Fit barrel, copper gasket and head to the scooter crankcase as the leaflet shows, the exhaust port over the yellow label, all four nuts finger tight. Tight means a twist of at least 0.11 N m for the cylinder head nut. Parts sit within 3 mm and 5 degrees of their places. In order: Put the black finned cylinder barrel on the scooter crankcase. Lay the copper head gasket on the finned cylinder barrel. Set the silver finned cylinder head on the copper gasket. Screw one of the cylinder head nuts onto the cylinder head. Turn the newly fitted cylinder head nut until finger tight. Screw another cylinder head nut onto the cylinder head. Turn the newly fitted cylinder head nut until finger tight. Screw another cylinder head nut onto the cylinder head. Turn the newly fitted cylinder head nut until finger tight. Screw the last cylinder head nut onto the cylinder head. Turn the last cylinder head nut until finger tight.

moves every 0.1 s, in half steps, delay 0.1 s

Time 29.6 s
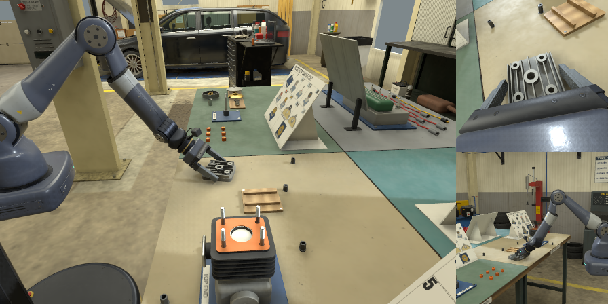C527 R492622456578560483479499402104e411511454

hold
hold
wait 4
R498484499
R497468496
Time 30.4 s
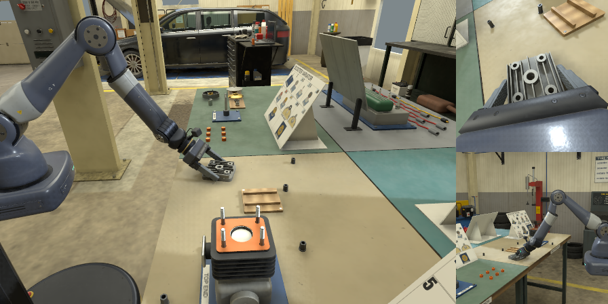C527 R492622456578560483480499402100e410510454

R501444480502500501500
R502430456504500502500
R506426427504500505500
R510434406506500505500
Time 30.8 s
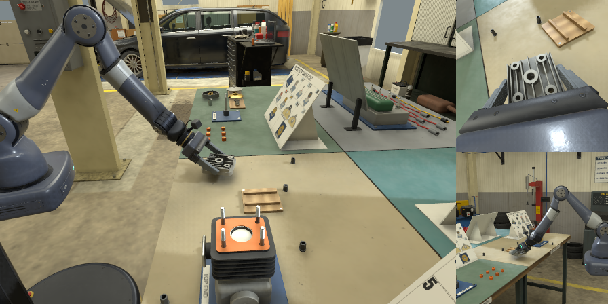C527 R493608447577562484480501402100e404500445

R512438398507500504500
R511438397506498501500
R511436396504498500500
R512436394504498497500
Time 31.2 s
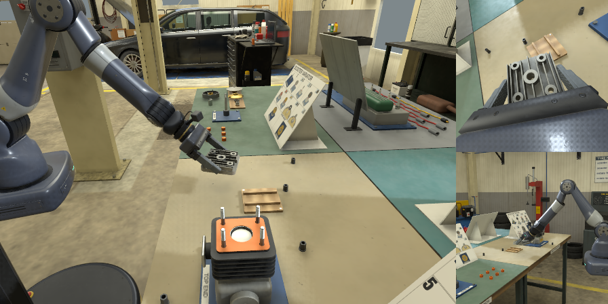C527 R495597427575565488481505402100e397492430

R513436396504498497500
R511436396502496496500
R513434396500494496500
R513436396499494493500
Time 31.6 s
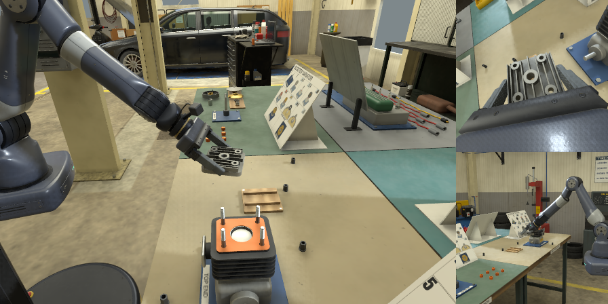C527 R499582402577563492485507401100e391489419

R514440395497494492500
R512446394497492494500
R513458387496492495500
R515470384495490497500
